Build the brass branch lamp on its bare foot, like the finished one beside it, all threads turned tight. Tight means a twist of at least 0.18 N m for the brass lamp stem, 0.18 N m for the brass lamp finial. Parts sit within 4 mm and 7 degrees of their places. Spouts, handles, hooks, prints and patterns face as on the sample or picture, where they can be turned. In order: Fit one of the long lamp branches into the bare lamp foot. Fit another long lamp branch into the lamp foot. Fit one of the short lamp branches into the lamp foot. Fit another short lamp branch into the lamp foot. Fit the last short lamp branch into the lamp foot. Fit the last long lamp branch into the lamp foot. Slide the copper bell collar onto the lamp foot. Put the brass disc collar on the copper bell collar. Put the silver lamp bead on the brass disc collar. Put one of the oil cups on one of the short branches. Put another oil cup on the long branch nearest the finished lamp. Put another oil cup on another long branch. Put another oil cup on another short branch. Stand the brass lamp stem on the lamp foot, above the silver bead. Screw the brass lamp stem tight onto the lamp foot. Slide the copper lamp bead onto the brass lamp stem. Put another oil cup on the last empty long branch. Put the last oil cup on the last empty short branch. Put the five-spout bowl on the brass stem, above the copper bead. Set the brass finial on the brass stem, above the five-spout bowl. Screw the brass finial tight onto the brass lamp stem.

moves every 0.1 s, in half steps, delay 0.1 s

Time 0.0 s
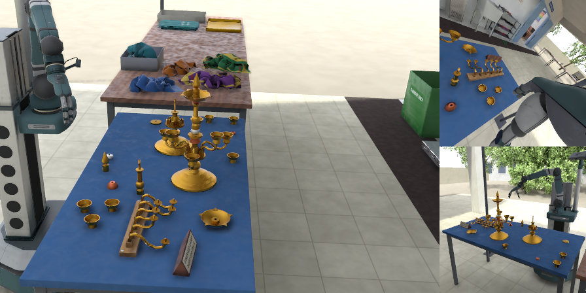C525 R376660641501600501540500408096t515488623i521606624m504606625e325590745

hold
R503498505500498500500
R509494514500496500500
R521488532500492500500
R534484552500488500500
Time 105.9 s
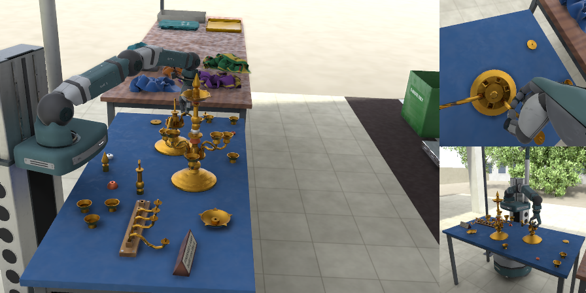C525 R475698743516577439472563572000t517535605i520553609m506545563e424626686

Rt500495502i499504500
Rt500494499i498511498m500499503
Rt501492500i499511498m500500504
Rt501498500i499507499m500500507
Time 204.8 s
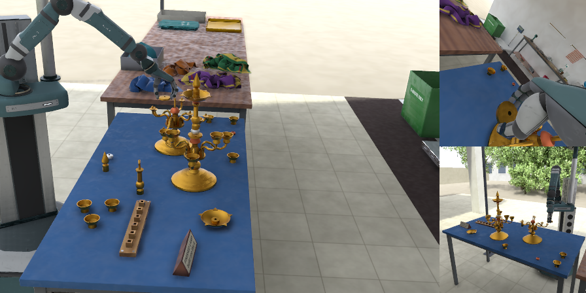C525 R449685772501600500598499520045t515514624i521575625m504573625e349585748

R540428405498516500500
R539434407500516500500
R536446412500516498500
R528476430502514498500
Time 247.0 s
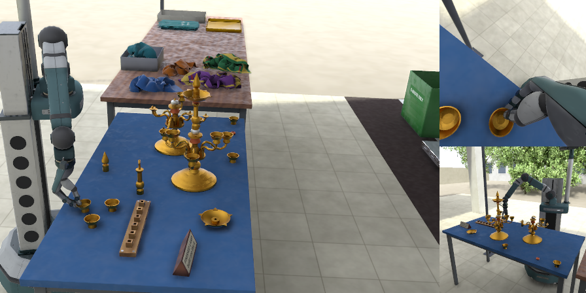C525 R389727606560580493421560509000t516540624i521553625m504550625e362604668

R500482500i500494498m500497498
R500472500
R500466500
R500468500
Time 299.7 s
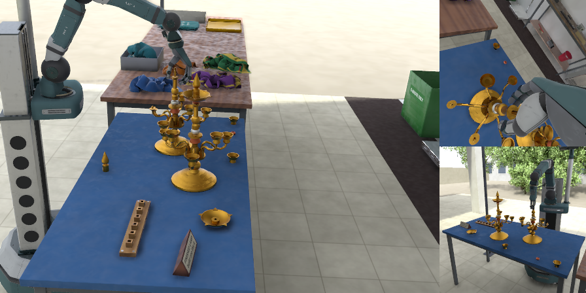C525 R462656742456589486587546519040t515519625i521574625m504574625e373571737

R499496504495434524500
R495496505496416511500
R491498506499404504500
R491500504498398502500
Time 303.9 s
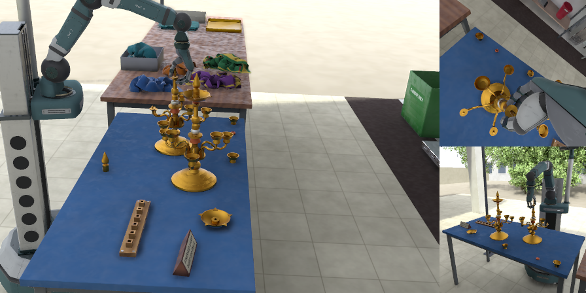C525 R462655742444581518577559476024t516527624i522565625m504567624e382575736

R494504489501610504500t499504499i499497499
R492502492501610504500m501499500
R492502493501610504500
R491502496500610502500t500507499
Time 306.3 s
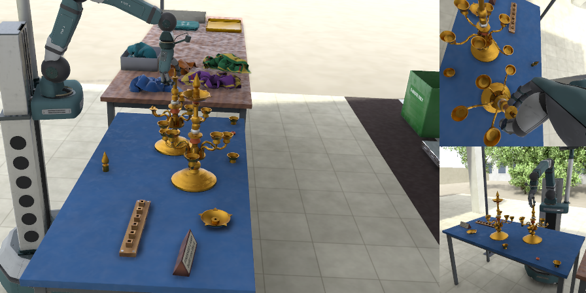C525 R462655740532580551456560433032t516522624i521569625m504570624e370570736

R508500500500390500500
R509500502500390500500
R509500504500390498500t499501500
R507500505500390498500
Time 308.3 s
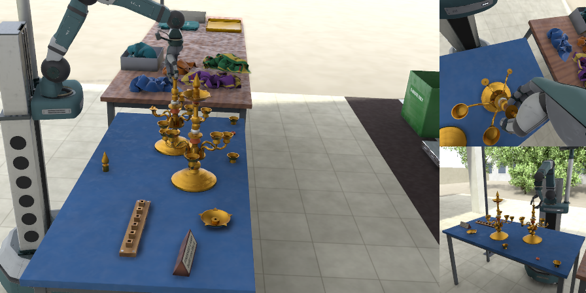C525 R461655741529580447462560570031t515524623i521569625m504570624e375572741

R496498493500394500500
R498500492500414502500
R499500494500438502500
R500500498500466500500
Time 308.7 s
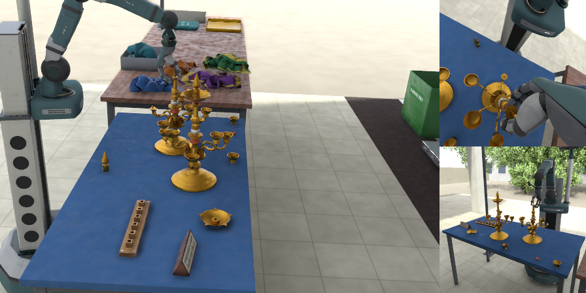C525 R461655740558580482424560524032t515523623i521569625m504570624e370570739

hold
Rt500501500
hold
Rt500498501i500499501m500497501
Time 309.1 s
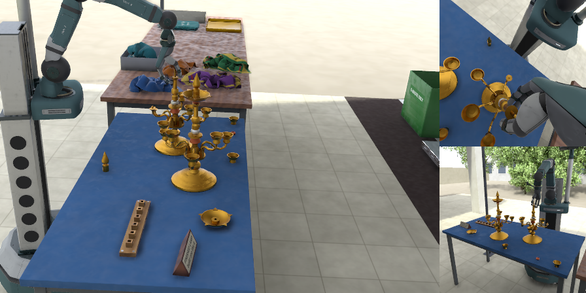C525 R461655741560580491421560512032t515523624i521569625m504570624e369570739

Rt500505500i500498500m500500501
R500500502t501515497i499492498m500497499
Rt502525493i499486496m500495498
R498500502500504500500t501515496i499491498m500497499
R498500502500524500500i500490497m500497499
R497502507500548498500t500511497
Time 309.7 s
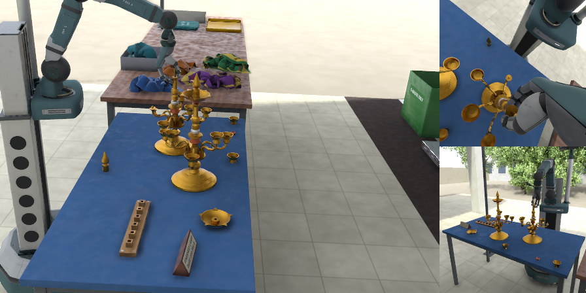C525 R462655741559580490421560513024t516529623i521567625m504568624e370570739

R500502508500576498500t500510498i500491497
R502502510500600498500t500510498i499493498
R504502509500610498500
R506502509500610498500t501510498m501498500
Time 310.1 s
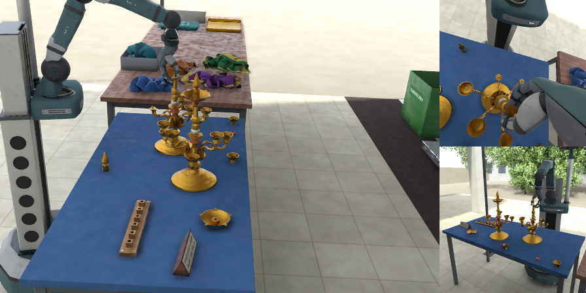C525 R461655741545580461439559552024t515528623i522565624m504568624e373571740

R508502508500612498500
R510502506500612498500t501509498i499494499
R511502502500612498500
R510502500500612498500
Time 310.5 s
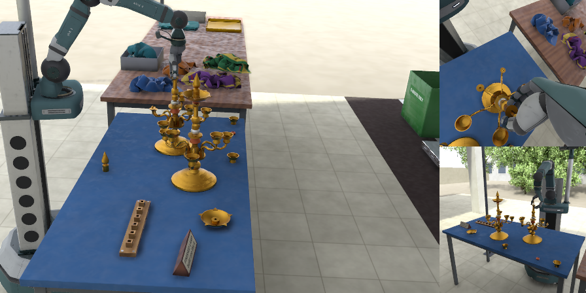C525 R461655741500580440498560580025t516528623i521565624m504569624e380574741

R512504497500612498500i499495498m500498499
R511504495500612500500
R510504492500612500500
R508502490500612500500
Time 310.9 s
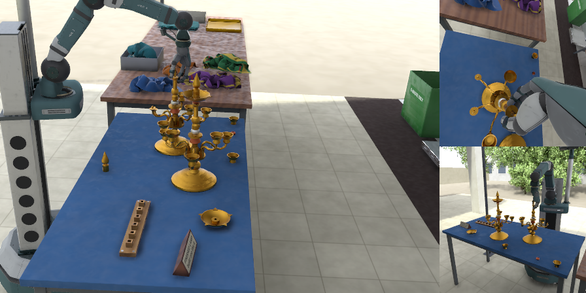C525 R461655742456580459558560554024t516528623i521565624m504569624e384577739

R506502489500612500500t501512498i499494499
R504502489500612500500t501512497i499493498m500497499
R501504487500612500500t501514497i499490498m500494500
R499504488500612502500t501513497
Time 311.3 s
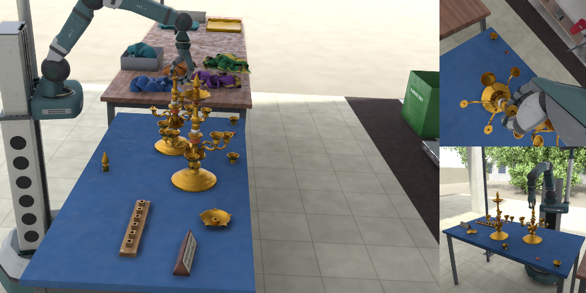C525 R461655742441580505580560493024t516529623i521566624m504569624e383576737

R497504486500612502500t500511497i499492498
R494504489500612502500t500509498i500494498m501496499
R492504490501612504500t499507498i500496499m501498499
R490504492501612504500t499505499i500497499
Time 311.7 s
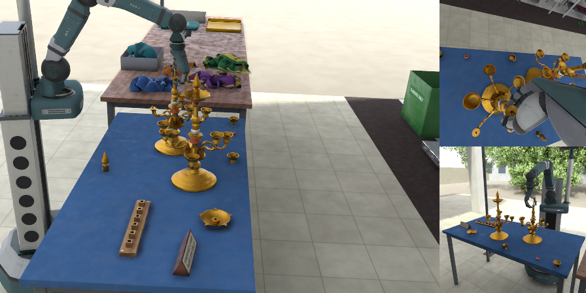C525 R462655742466581548549559436023t517528623i521565625m504568625e378573735

R489504494500612502500i499498500m500498500
R487504497500612502500t499507499
R488504501500612502500t499508498i499497499m500497500
R488504503500612502500
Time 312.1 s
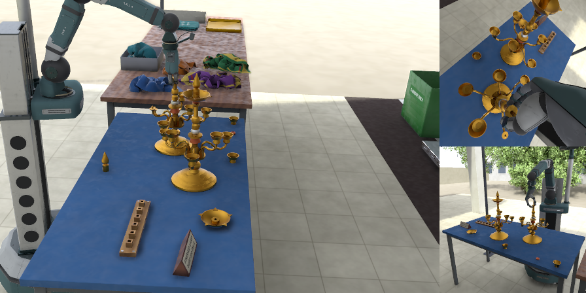C525 R462655741513580559484560422025t516527623i521565625m504569625e371570736

R489504505500612502500t499508499
R489504506500608500500t499508499
R492504508500588500500t499510498i499496499
R495502507500564500500t500507499i500497500m500498500
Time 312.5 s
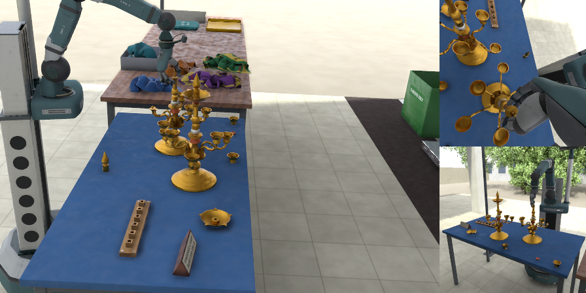C525 R462655740552580530431560460025t516527624i521565624m504568625e368569737

R497504505500536498500t500503500i500499500m500499500
R497504503500512498500t500498500i500501500m500501500
Rt500497500i500504500m500503500
hold
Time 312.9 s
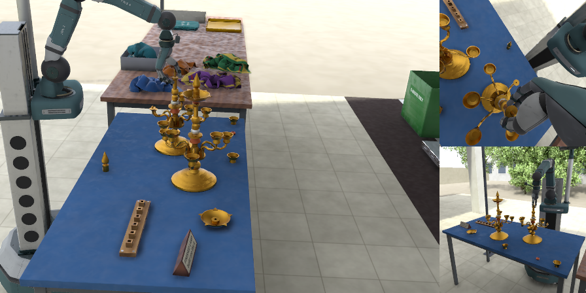C525 R462656740558580514422560482026t516525624i522565625m504568625e368569738

hold
hold
R500500500
R500500500500496498500
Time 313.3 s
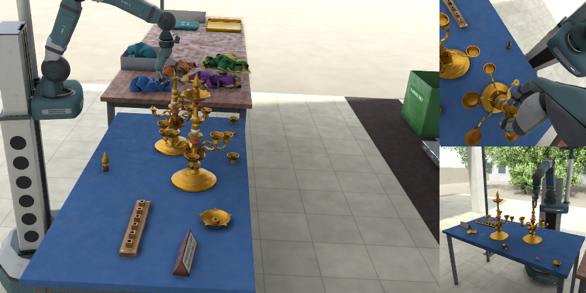C525 R461656741558580514422560482032t516523624i522568625m504571625e368569738

R500500498500476500500
R501500496500452500500
R505500495500424500500
R505500495500402498500
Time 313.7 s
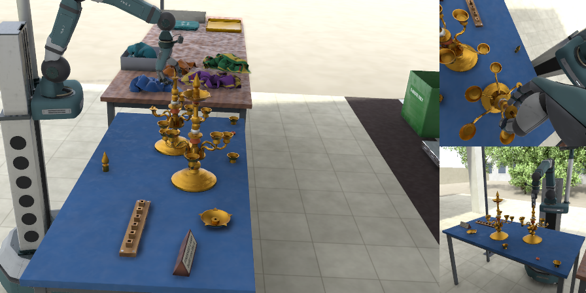C525 R462656741553580528429560462032t516523624i522568625m504571625e368569738

R507500494500392498500t499502499
R509500496500390500500
R510500498500388500500
R508500500500388500500t499501500
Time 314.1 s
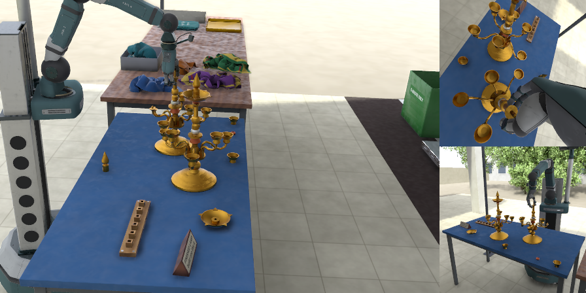C525 R462656741515580558479560423031t516524623i522568625m504571625e371570736

R509500502500390498500
R509500504500390498500t499501500
R507500505500390500500
R506500507500390500500t499501500
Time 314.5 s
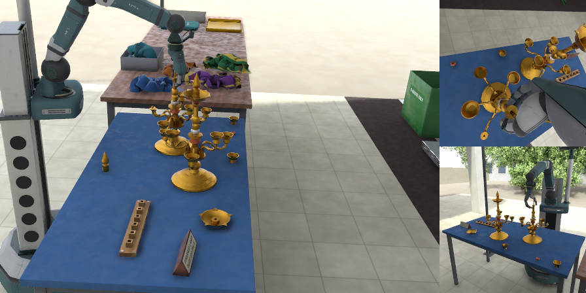C525 R462656741467580550544560433031t516524623i522569625m504571625e377573735

R504500507500390500500
R502500508500390500500
R500500508500390500500
R500500510500390500500
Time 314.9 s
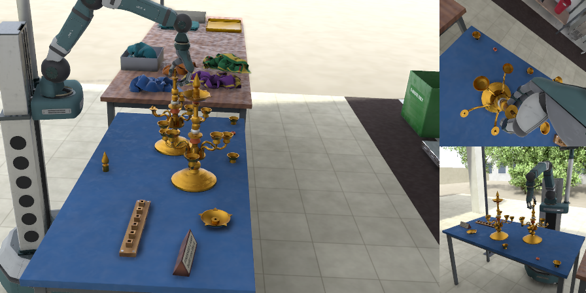C525 R462656741440580509579560488031t515524623i522569625m504571625e383576736

R498500509500390500500
R495500507500390500500
R493500506500390500500
R493500506500390500500
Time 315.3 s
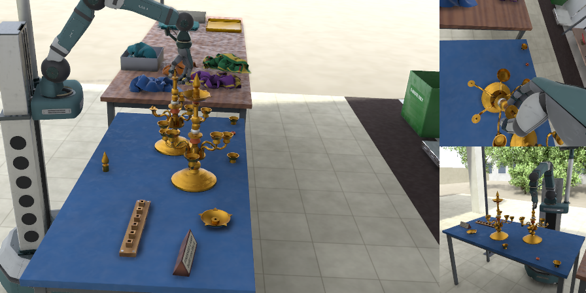C525 R461656741454580461561560551031t515524623i522569625m504571625e384577739

R491500504500390500500t500500501
R490500500500390500500
R492500500500388502500t501500500
R491500498500390502500
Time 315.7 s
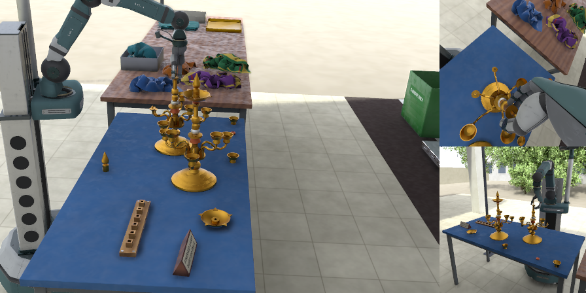C525 R461656741499580440503560580032t515523624i522569625m504571625e380575741

R493500495500390500500
R492500493500390500500
R494500493500390500500t499501500
R496500493500394500500
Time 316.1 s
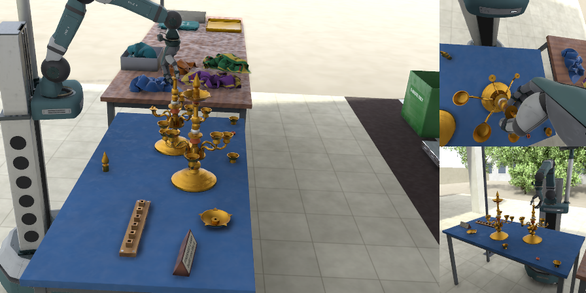C525 R461656741544580459442560555032t516523624i522569625m504571625e374571740

R498500492500414502500
R499500494500438502500t499502500
R500500498500466500500
hold
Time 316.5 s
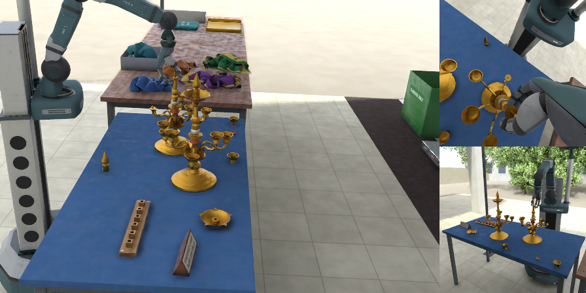C525 R461656741559580490421560514032t516523624i522569625m504571625e370570739

hold
Rt499499500i499499500m500496500
Rt499505499i499497500m500499500
Rt500515497i499492498m500496499
Rt501524493i500486496m500494498
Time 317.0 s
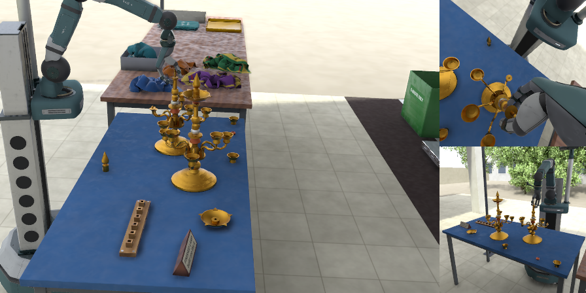C525 R461656741559580491421560513029t516524624i521567625m504569625e369570739

R498500502500504500500t501519495i500489496m500495498
R499502504500522500500t500515496i500489497
R499502506500548498500t500512497i499491498m501496499
R500502508500578498500t500512497i499492498m501497499
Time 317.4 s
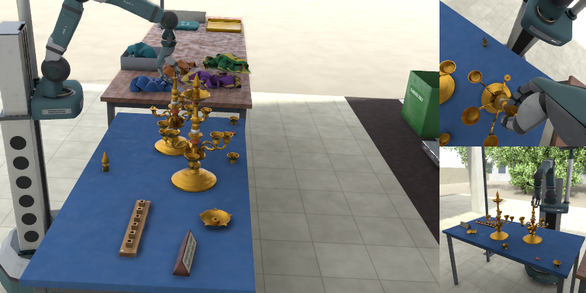C525 R462656740557580483423559522024t516528623i522565624m504568624e370570739

R502502510500600498500t500510497i499494498
R505502511500610498500t500509498i499495498m500497499
R506502509500612498500t500508498m500497499
R508502508499612496500
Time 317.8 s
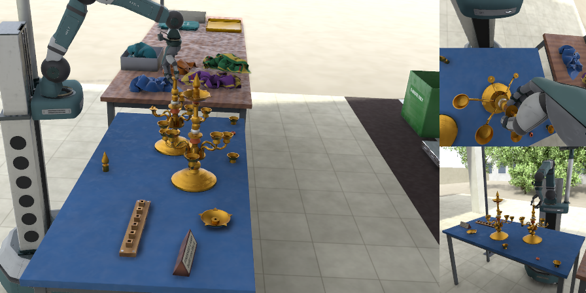C525 R461656741530580448458560568024t516528623i522565624m504569624e375572741

R510502506499612496500t501510498
R511502504500612498500
R513502501500610498500t501512497i499494498
R512502497500610498500m500496499
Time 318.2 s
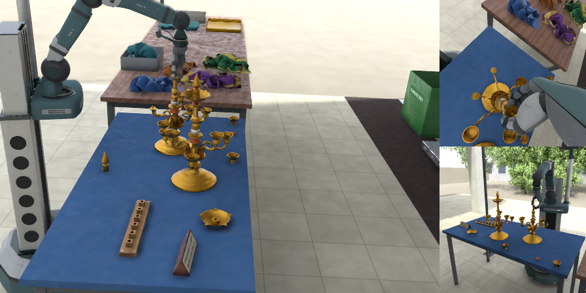C525 R461656741482580442523560576024t516528623i521565624m504569624e381575741

R511502495500612500500
R511502494500612500500t501512497i499493498
R508502490500612500500
R506502489500612500500
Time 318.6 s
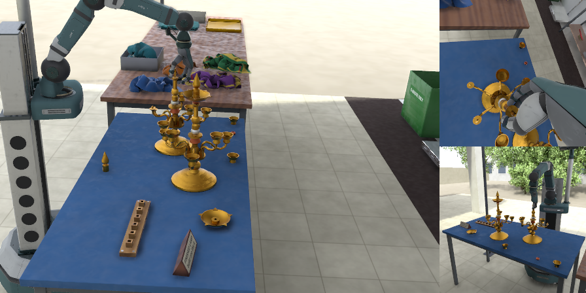C525 R461656742446580474572560534024t516528623i521565624m504569624e384577739

R504502489500612500500
R501502487500612502500
R499502486500612502500
R497502486500614502500
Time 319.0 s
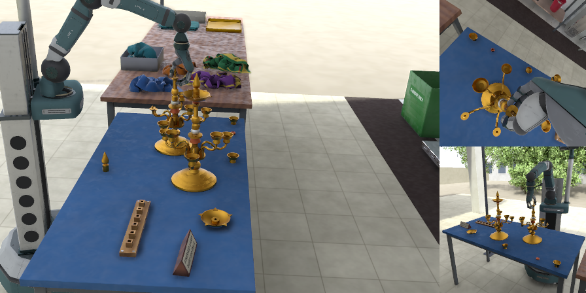C525 R462656742445580524574560469024t516529623i521565624m504569624e382576736

R494502489500612502500
R492502490500612502500
R490502492500612502500t501510498m501496499
R489502494500612502500
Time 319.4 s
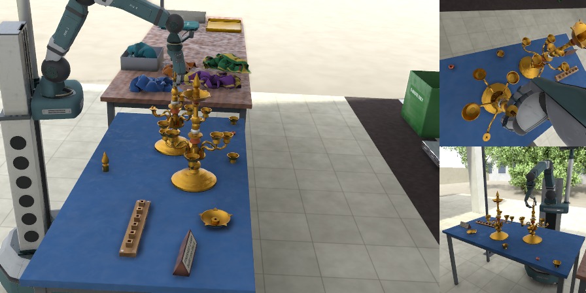C525 R462656741482580557526560424024t516529623i521565624m504569624e376572735

R487502497501612504500
R487502499501612504500
R488502501500612502500
R487502505500612500500
